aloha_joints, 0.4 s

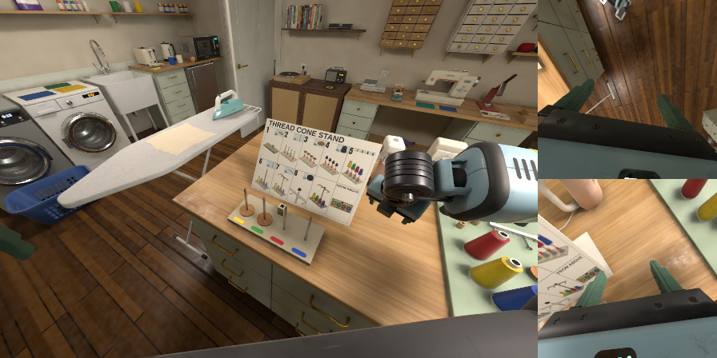R joints 113 64 -102 129 -118 99 120, 420 -364 176, 28 -42 -86, -83 -56 1, 76. L joints 133 89 -86 132 -68 111 -108, 280 396 311, 0 -1 -100, -43 90 -1, 110. Torso joints 478. Base. Camera 146 -8 566, 74 -7 -67, -10 -100 0
[2.314, 1.550, -1.502, 2.298, -1.195, 1.941, -1.877, 1.00, 1.972, 1.125, -1.778, 2.258, -2.052, 1.733, 2.093, 0.69, 0.478, 0.000, 0.000, 0.000]

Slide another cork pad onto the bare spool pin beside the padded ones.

[2.313, 1.549, -1.503, 2.297, -1.197, 1.941, -1.878, 1.00, 1.941, 1.434, -1.772, 2.306, -2.132, 1.686, 1.949, 0.69, 0.478, 0.000, 0.000, 0.000]
